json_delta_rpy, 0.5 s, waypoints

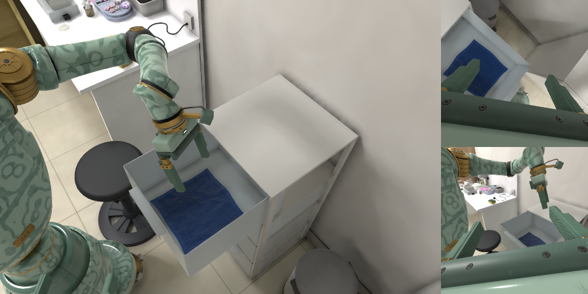R 449 -52 1187, -34 94 -8, 91 35 22, 110. L 486 270 1093, 40 -17 -90, -3 -99 17, 110. Camera 717 -85 1738, -24 55 -80, 91 41 0

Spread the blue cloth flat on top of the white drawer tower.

{"left": {"position": {"x": 4.7, "y": 107.8, "z": -16.4}, "rotation": {"roll": 9.8, "pitch": -7.2, "yaw": 26.7}}}
